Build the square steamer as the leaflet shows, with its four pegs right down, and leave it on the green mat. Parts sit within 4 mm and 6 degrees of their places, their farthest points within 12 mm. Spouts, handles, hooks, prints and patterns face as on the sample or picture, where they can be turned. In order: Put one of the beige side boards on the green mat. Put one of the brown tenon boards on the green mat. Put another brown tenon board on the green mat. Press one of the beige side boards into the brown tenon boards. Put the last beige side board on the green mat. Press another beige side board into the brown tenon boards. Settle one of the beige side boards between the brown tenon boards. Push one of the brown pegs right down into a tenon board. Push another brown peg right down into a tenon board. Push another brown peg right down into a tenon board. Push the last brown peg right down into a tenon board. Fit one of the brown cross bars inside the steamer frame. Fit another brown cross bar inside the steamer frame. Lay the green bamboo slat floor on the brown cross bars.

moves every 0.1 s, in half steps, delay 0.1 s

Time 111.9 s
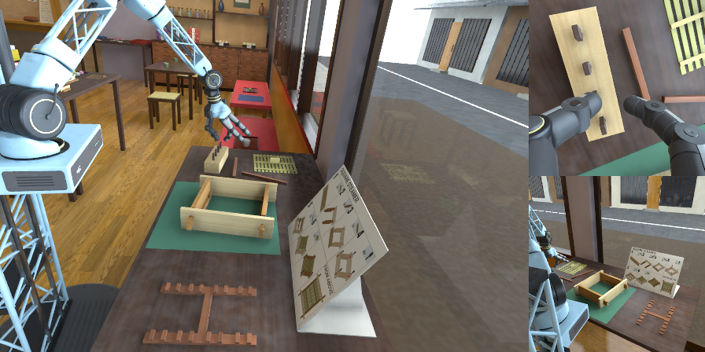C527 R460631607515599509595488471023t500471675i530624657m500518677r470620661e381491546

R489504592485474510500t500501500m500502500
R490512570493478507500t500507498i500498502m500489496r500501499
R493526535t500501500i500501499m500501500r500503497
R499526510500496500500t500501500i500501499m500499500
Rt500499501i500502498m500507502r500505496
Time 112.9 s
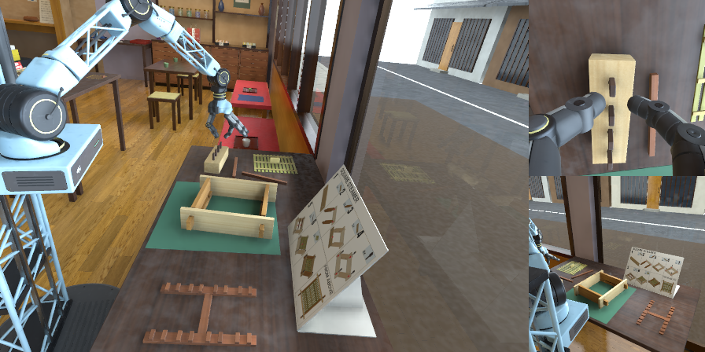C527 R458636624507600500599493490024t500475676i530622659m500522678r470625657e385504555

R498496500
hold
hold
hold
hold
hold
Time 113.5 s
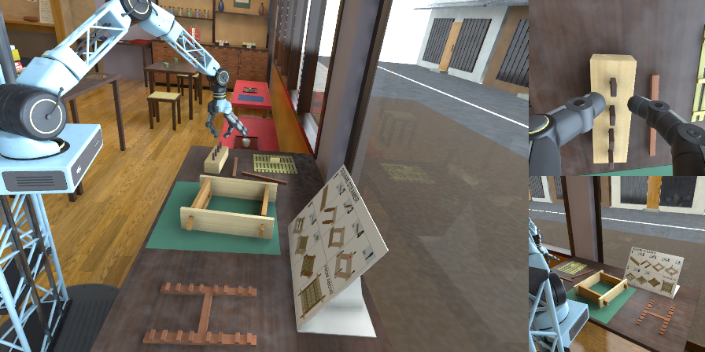C527 R457635624507600500599493490024t500475676i530622659m500522678r470625657e385503555

hold
hold
hold
R502502498
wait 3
R499480496t500498500m500503500
R502464488500504500500t500496500m500504500
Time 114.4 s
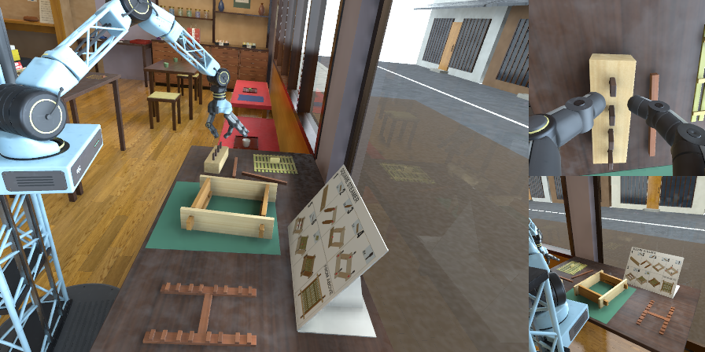C527 R457636624507600500599493490024t500475676i530622659m500522678r470625657e385503555

R506468459504512497500
R510484428509520495500
R515494405517526492500
R515498395522528487500
R513504393526530482500
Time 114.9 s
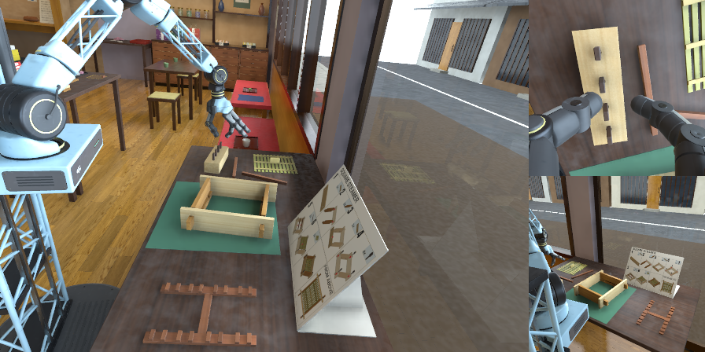C527 R460630608513599508596490473032t500471676i530622659m500526678r470625657e383491546

R513504393527530480500
R515502393526530482500
R515502393522528487500
R515504395515528494500
R516504397510528501500
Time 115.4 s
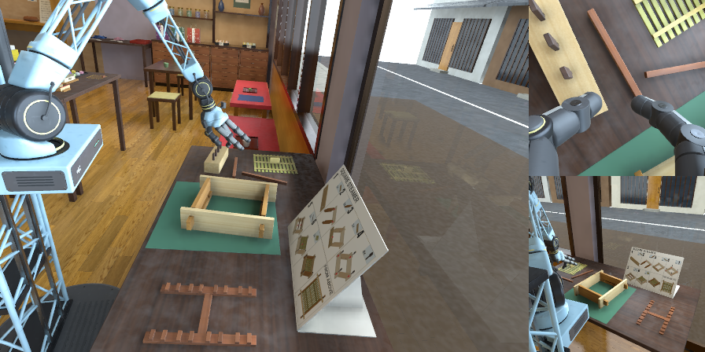C527 R465631577533591524581486443032t500471676i530622659m500526678r470625657e389473521

R516504399507528503500
R518504396505528505500
R516504397503528506500
R516504397503528506500
R516504399505528505500
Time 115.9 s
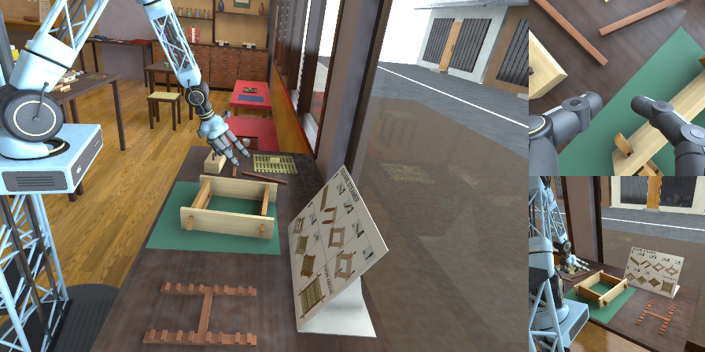C527 R469632549535591520564492423032t500471676i530622659m500526678r470625657e397468505

R518504398505528505500
R518504398505528503500
R514504401505528503500
R514502399503528506500
R516502399503526508500
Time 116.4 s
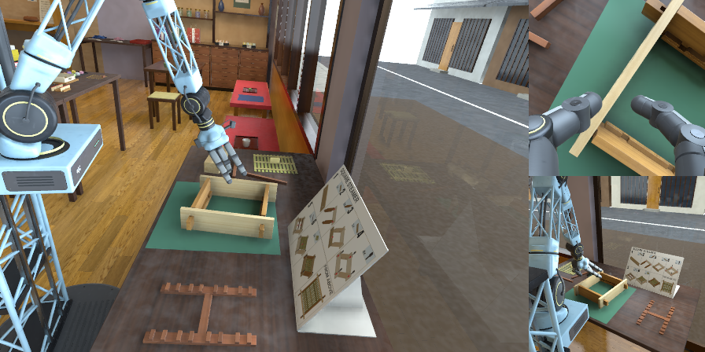C527 R474633521536592515541499409032t500471676i530622659m500526678r470625657e405465488

R515504407500526512500
R518504413496524517500
R517502419495524521500e494508545
R517504409494526529500e505518552
R522502398493528533500e521526550
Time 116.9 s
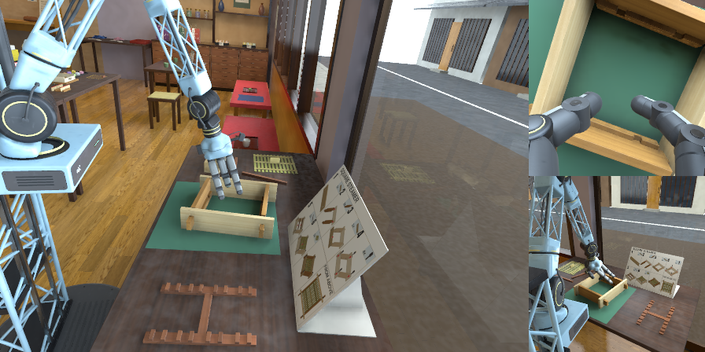C527 R477634500525597507521502402032t500471676i530622659m500526678r470625657e405465487

R522502398493530533500e536532537
R520502402494528529500
R518504411495526521500
R514508429498520512500
R506518459499512504500
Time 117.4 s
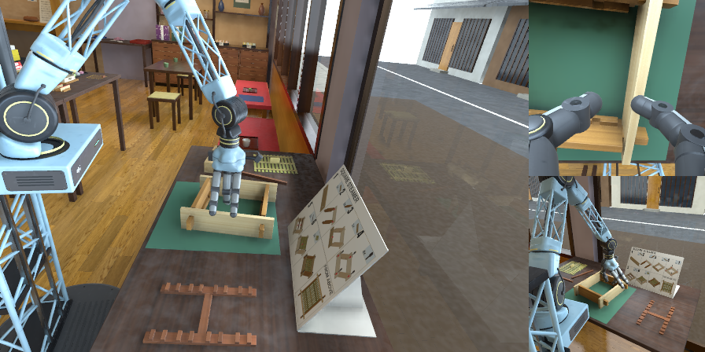C527 R482635472500600501494501400032t500471676i530622659m500526678r470625657e416473492

R503522481
hold
hold
hold
hold
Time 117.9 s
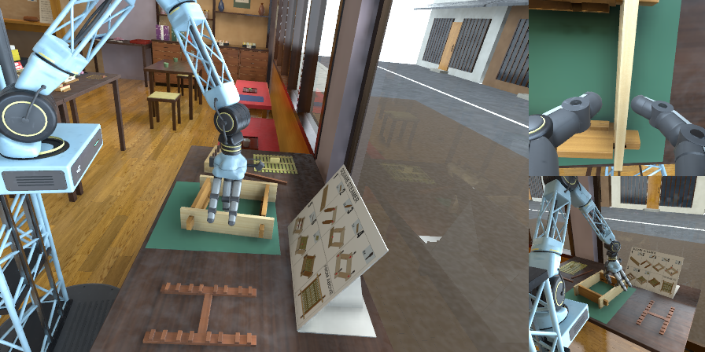C527 R483638470500600500492500400032t500471676i530622659m500526678r470625657e419475492

R499516496
R499532490
R501546492
R499550496
R498552498
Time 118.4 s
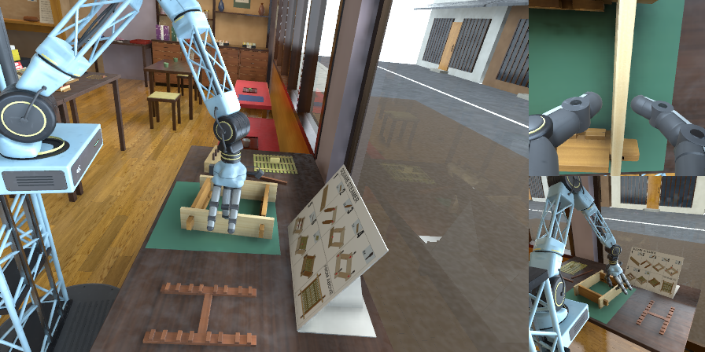C527 R483647469500600500492500400032t500471676i530622659m500526678r470625657e425480491

R500548500
R501536504
R501520508
R500508512
R500502514
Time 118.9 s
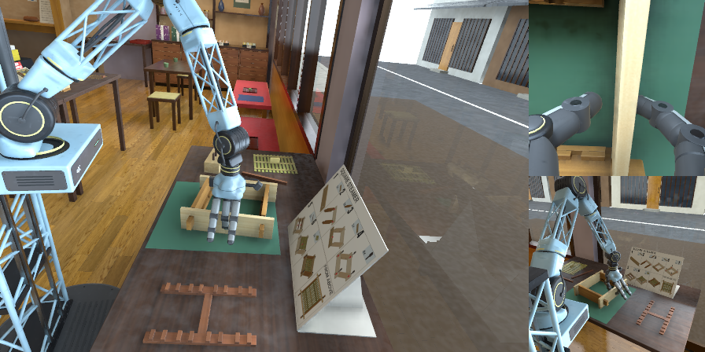C527 R483655470500600500492500400032t500471676i530622659m500526678r470625657e431485491

R502500516
R502500516
Rm500499500
hold
hold
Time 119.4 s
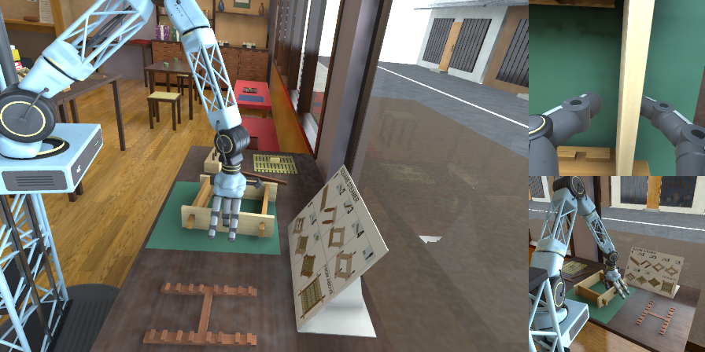C527 R483655473500600500492500400033t500471676i530622659m500528678r470625657e430485493

R499500496t500503500i500502498m500501500
R499498490m500495499
R498496488t500511497i500499500m500482495r500496504
R499490490t500520492i500497503m500468487r500493506
R499476496t500500501i500504496m500503501r500500499
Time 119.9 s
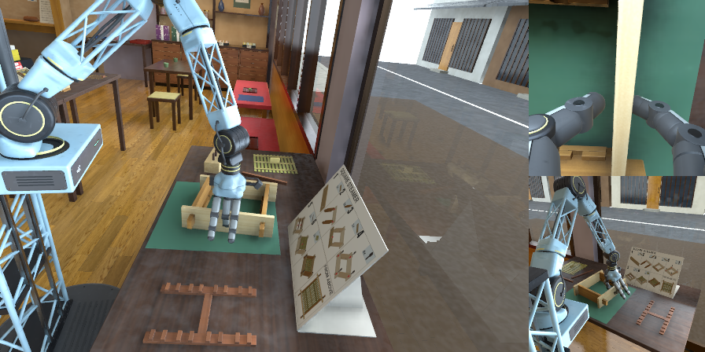C527 R483655471500600500492500400019t500477675i530619662m500519676r470623658e430485492

R500456500i500505496m500509504r500503497
R500432500i500506495m500511505
R499414504m500505502
R497412521500494498500t500499500m500501500
R492422544499488496500m500499499
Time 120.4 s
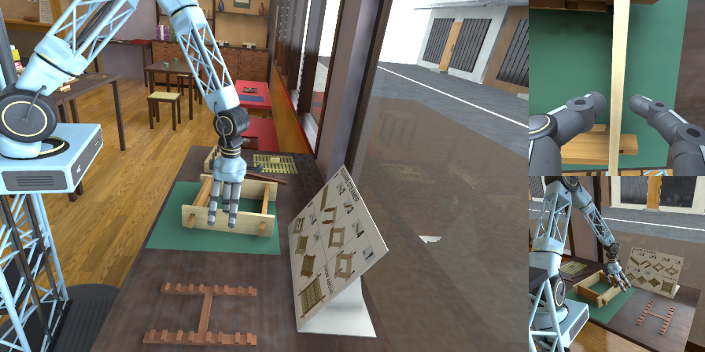C527 R483636472501600500493500400026t500475676i530624658m500524679r470625657e417474493

R486454573499478490500
R481486596501472480500i500501499m500499500
R479502606504470471500
R478504604505470467500
R481502592506474471500
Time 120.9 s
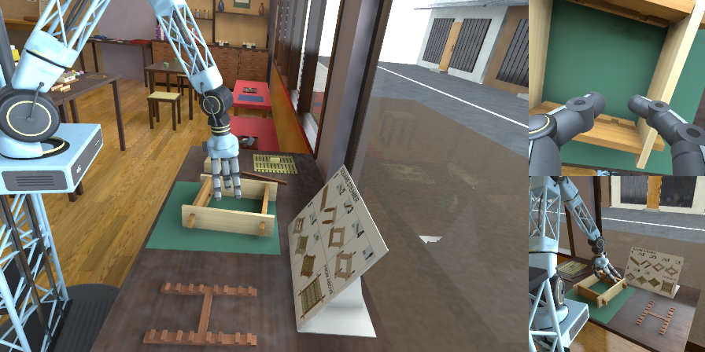C527 R479630494518598503515501401024t500475676i530623658m500523678r470625657e404466494

R485502577505478475500i500502498
R486502573505478479500
R484502585504476483500
R484500599502472488500
R481502608499470492500
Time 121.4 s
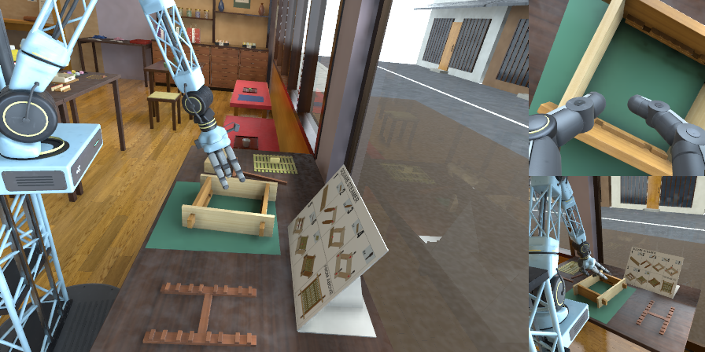C527 R474631520536593513540498408024t500475676i530623659m500523678r470625657e402464490

R483502605497470494500
R483502607497470494500
R483502605495470497500
R483500605495470497500
R481500606495472495500
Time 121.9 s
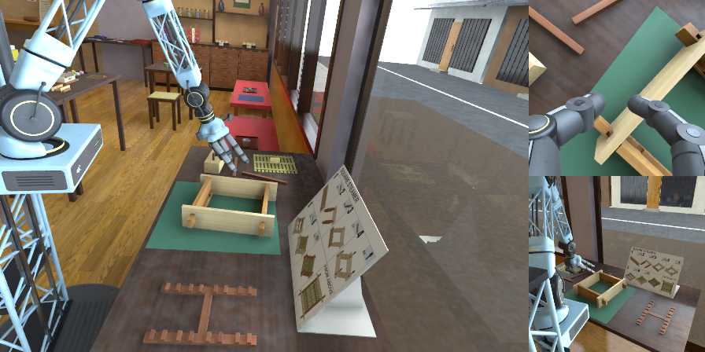C527 R469631549535592520564492423024t500475676i530623659m500523678r470625657e396467506

R483502605495472495500
R483502607495470495500
R483502605495470495500
R482500604493472497500
R484500603488472504500
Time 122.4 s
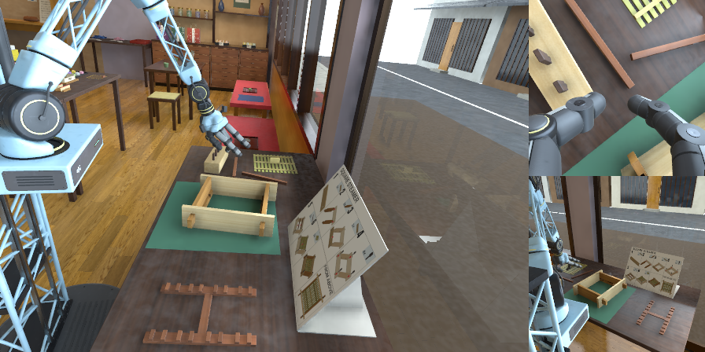C527 R465632575533591523580486442024t500475676i530623659m500523678r470625657e390472520

R486500601483472508500
R486500603478472513500
R485500607472472518500
R485502609470470518500
R487502607472470518500
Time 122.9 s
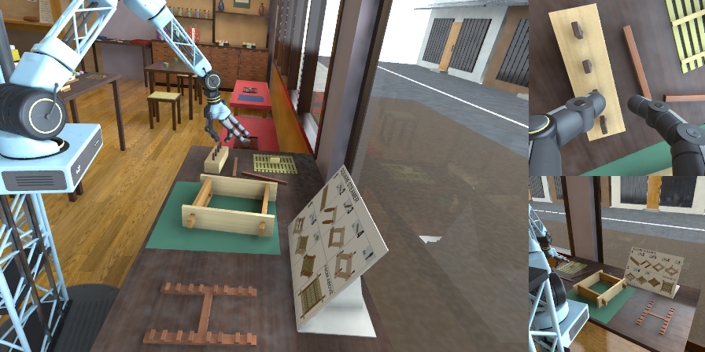C527 R460632606515599508595488471024t500475676i530623659m500522678r470625657e381489545

R485504597480472515500
R488510585487476510500
R492520556495484505500
R496528527500492500500
R499522506
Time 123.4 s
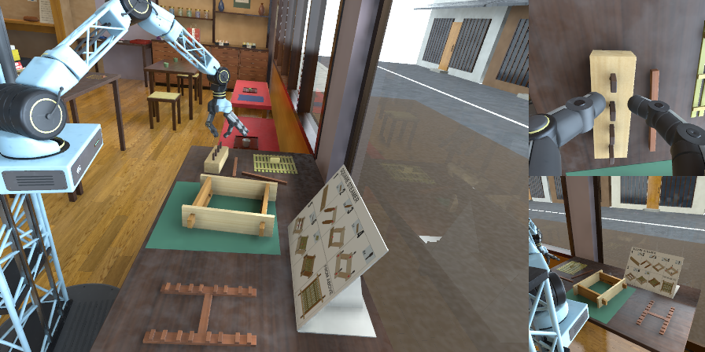C527 R457637624507600498599493490024t500475676i530623659m500522678r470625657e385504556

hold
hold
hold
R500510498500498500500
R498522498
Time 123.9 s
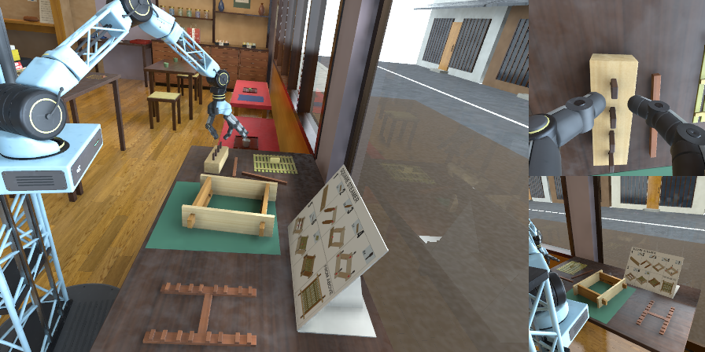C527 R457638624507600499599493490024t500475676i530623659m500522678r470625657e385504556

R498532498500498500500
R500534498
R500528498
R500520498
R500512498
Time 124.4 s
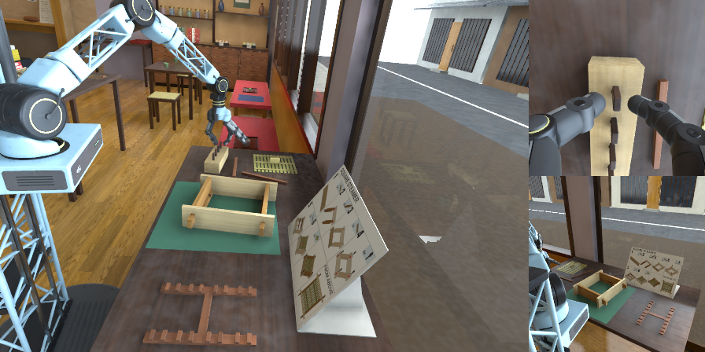C527 R457646624507600499599493492024t500475676i530623659m500522678r470625657e386508558

hold
R500500500
hold
Rt500502500i500502498m500498500
Rt500505500m500495500
Rm500495500
Rt500505500m500495500
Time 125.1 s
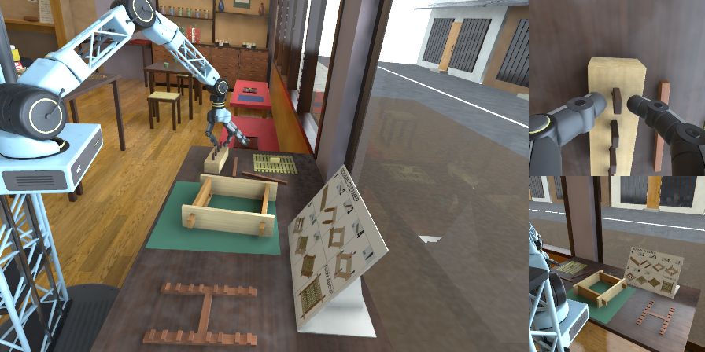C527 R457647624507600499599493492021t500477676i530622659m500521678r470625657e387509558

Rt500505500m500495500
Rt500505500m500495500
Rt500505500m500495500
Rt500505500m500495500
Rt500501500m500498499
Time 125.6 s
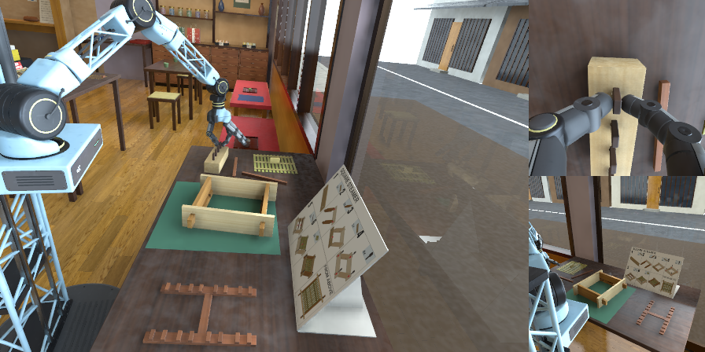C527 R457647624507600499599493492007t500484676i530622659m500514679r470625657e387509558

Rt500508496i500501499m500486493r500497503
Rt500516492i500497502m500473486r500493506
Rt500522488i500494505m500466480r500493506
R500496500t500521489i500492506m500467481r500492506
R500478500i500494504m500467481r500492506
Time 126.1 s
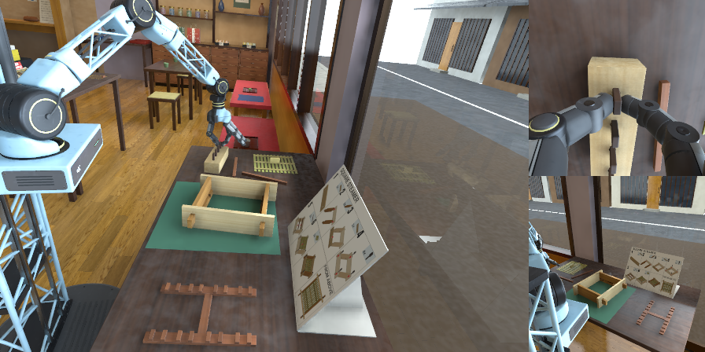C527 R457647624507600499599493492002t500486675i530616664m500511677r470619661e387509558

R500458500i500496503r500492506
R500432498i500499501r500492505
R501412496500498502500r500492505
R510404482502492500500r500492505
R521410465502484498500r500492505
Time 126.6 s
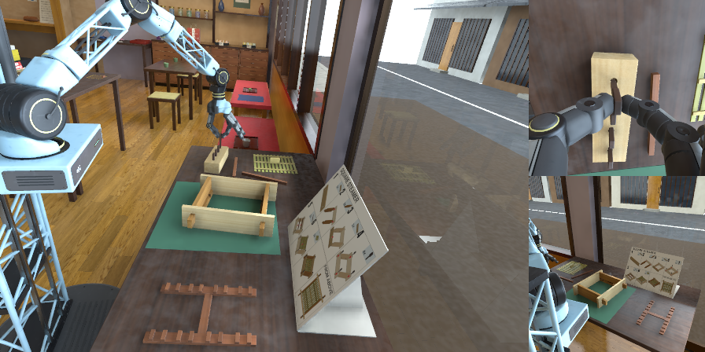C527 R457630623507600500600493493002t500486675i530608670m500511677r470607670e384498551

R538438438507472493500r500492504
R551468418512462486500
R555490405515458478500
R555498403516456473500i500499500r500496502
R552502408514458472500
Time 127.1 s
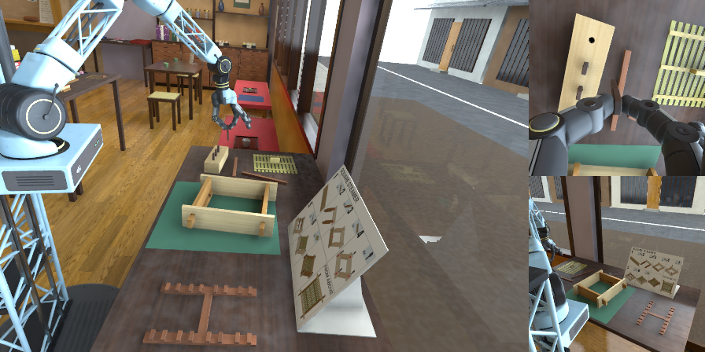C527 R469619604518597514595479523002t500486675i530608670m500511677r470598675e390480531

R552500410510460470500e529458423
R550500412502462473500i500495503r500499500e533470431
R552502412495462478500i500493504e538480438
R558502411490462483500e539488444
R556502411484462488500
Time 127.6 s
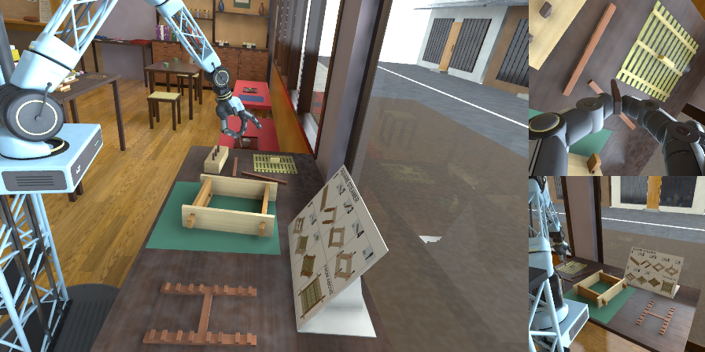C527 R482619583532591527575458551002t500486675i530604672m500511677r470594676e397473515

R554500412481462493500i500497501
R558500411476460501500
R560500411473460510500e554512456
R560500411472458516500i500497501e557520464
R562500410475456520500e565528462
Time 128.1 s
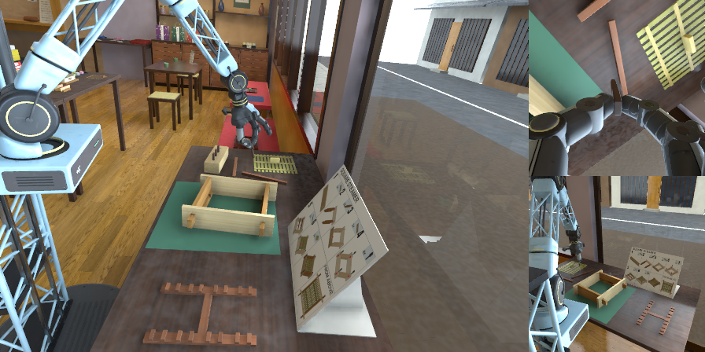C527 R499620557523595519546472584002t500486675i530598675m500511677r470594676e413474499

R564500410477456523500
R560502413483458521500
R552506422488462516500
R538514440493472509500
R522526469499486504500
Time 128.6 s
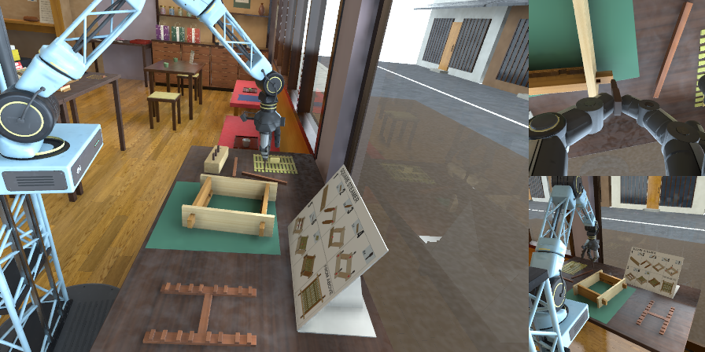C527 R513620535503600508515492599002t500486675i530596676m500511677r470594676e428482490

R507526491500496500500
hold
hold
hold
hold
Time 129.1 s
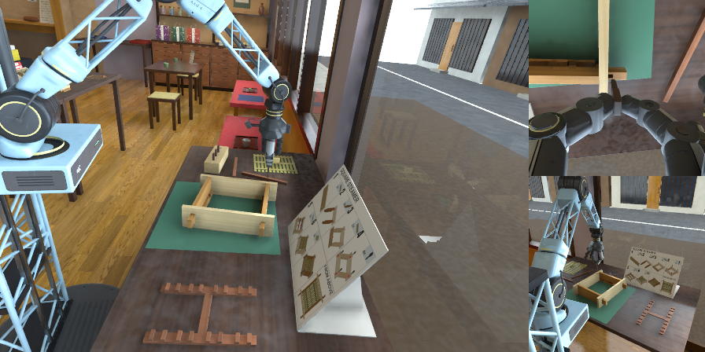C527 R516624531501600507508493599002t500486675i530596676m500511677r470594676e432485488

R504510499500498500500
R508522497
R505532495
R502532498500500498500
R500528498
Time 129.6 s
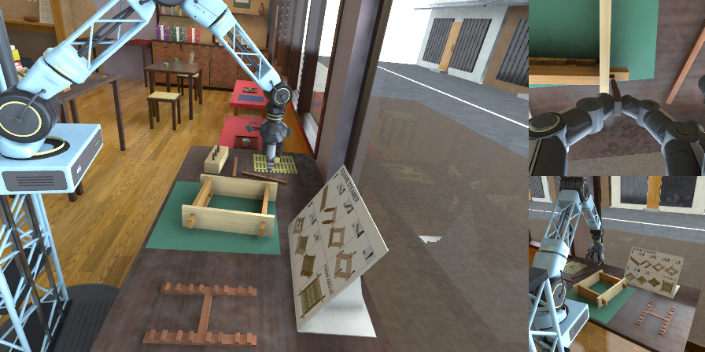C527 R517629531501600507508493599002t500486675i530596676m500511677r470594676e434487488

R500524500
R500518500
R500514500
R498510498
hold
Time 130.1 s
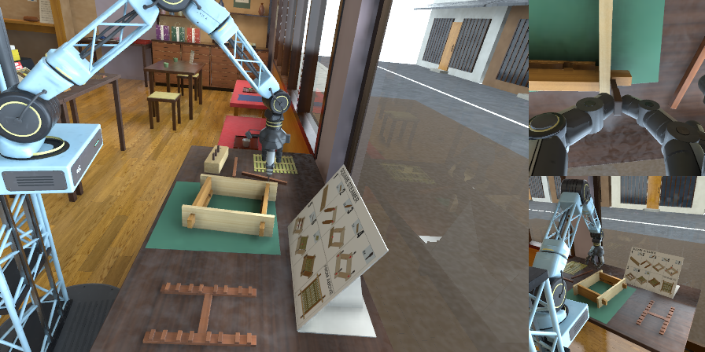C527 R517634531502600507508493599002t500487674i530596676m500511677r470594676e436490489

hold
hold
R500514500
R500522500
R500528500
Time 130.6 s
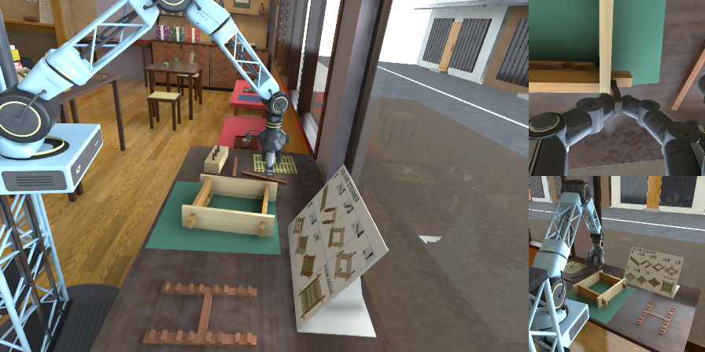C527 R517635531502600507508493599002t500487674i530596676m500512677r470594676e437490489

R498532498
R498536498
R500534498
R500526498
R498520498
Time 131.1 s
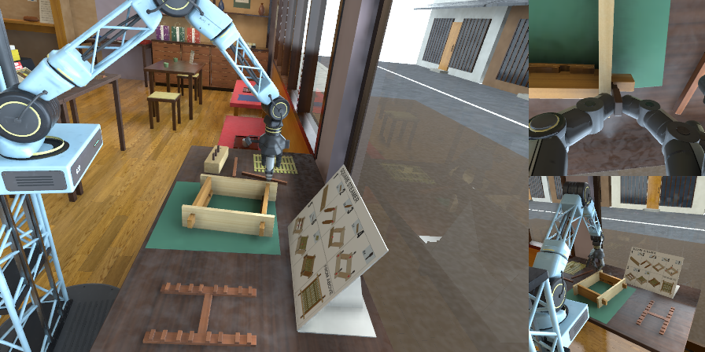C527 R517640531502600507508493599002t500487674i530596676m500512677r470594676e439492489

hold
R498514500
Rt500515494i500499500m500474488
R498510500t500505498m500491497
R498506498t500499500i500501500m500500501
R498504498i500501500m500501500
R500502500t500499500
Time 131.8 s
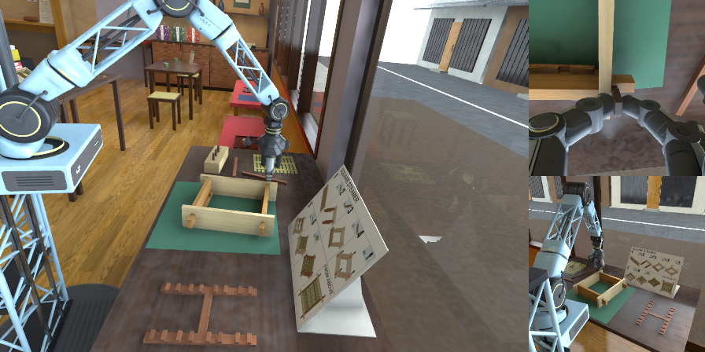C527 R517640531502600507508493599004t500486674i530595676m500513678r470594676e439493489

R500500500m500500499
R500496500t500497500m500502499
R500482500t500492500i500509495m500507499r500510495
R500470498t500490501i500517490m500508500r500517491
R498464488t500493501i500520488m500506501r500517491
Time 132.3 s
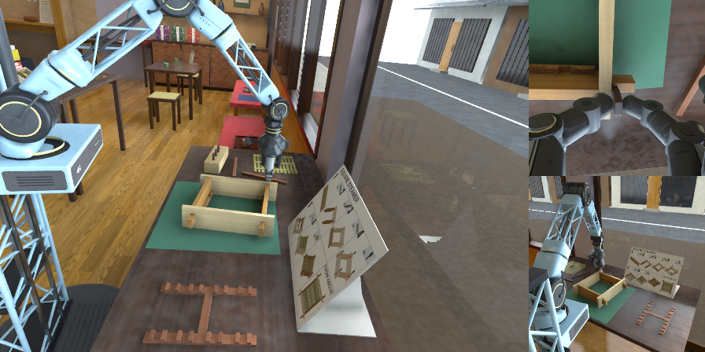C527 R517638531502600507508493599014t500481675i530600674m500518677r470599674e438491489

R499470480t500497501i500519487r500516489
R500488474r500514489
R500506474i500508494r500511491
R499518482i500504496r500507494
R497524494r500504497
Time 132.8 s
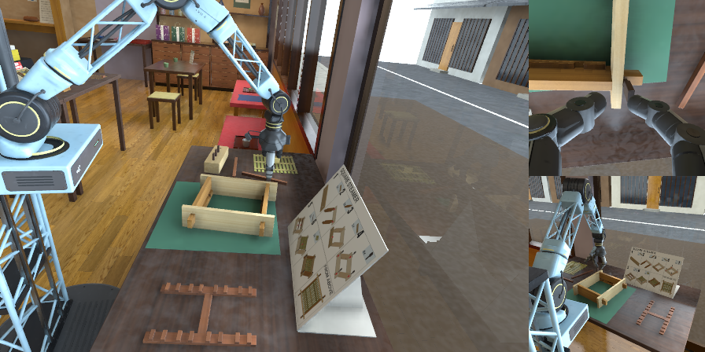C527 R517634525502600507508492599023t500476676i530623658m500522678r470622659e437488485

R498532498i500501499
R497538496m500501502
R497540494m500502503
R497538494
R497530496m500502503
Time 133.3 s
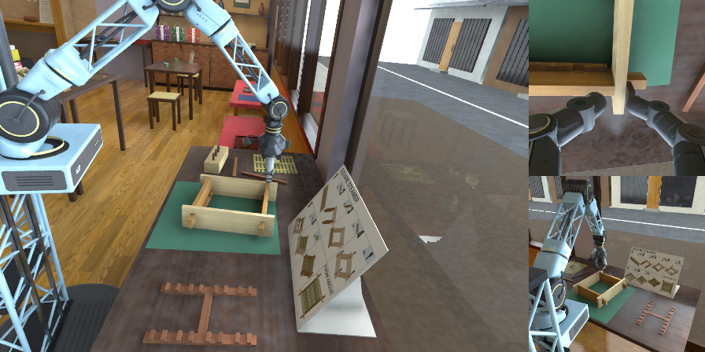C527 R516639525502600509507491599022t500476676i530625657m500522676r470625657e439491485

R497522496m500502503
Rm500502504
hold
R497516496t500499500m500502504
R499502492
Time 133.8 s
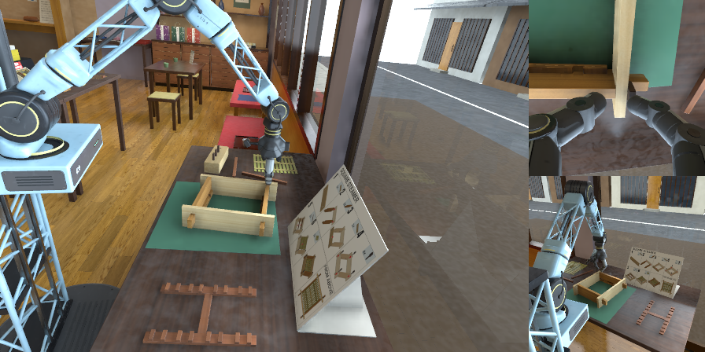C527 R516639525502600509508491599023t500476676i530624657m500522677r470625657e439491485

R498484488m500503503
R497468492
R494456503498496500500m500499499
R482458527500486498500m500498498e471474512
R467468549501474494500e466472517
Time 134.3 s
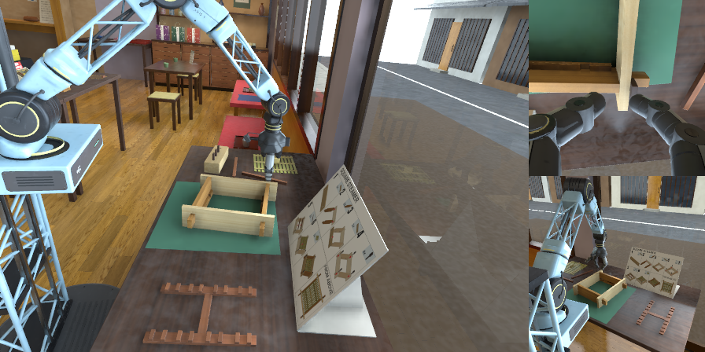C527 R515632524502600508505492600025t500475676i530624657m500524680r470625657e434486485

R449482570504466485500e462468514
R443496579507460477500m500500499
R439504583510456470500
R437506586511456466500
R437504582511458466500
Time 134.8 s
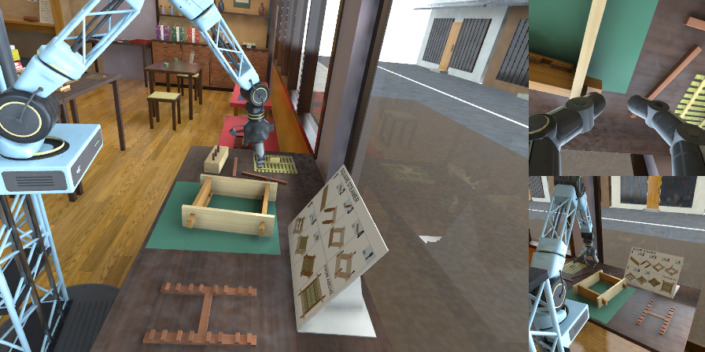C527 R503630542514598515473490596024t500475676i530624657m500522678r470625657e426479488

R437502584510458468500
R439504583505458475500
R439504583499458482500
R441504583495460491500
R443504585490460497500
